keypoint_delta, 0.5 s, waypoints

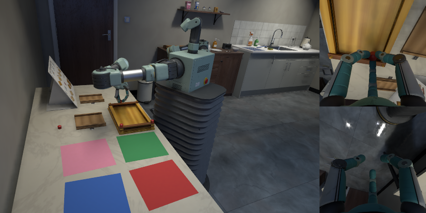R 134 572 1800, 0 100 0, -93 0 -36, 42, tips 0 -29 147, 25 15 146, -25 14 147. L -209 596 1310, -1 100 0, -41 -1 -91, 15, tips 0 15 146, 14 -8 146, -14 -8 146. Base. Camera 693, 4 43 90, 100 -9 0

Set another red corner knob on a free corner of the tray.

R501501501495500498503500501t500500500i500500500m500500500 L595496607508501514496501487t500493497i490506495m510505495 B500500500
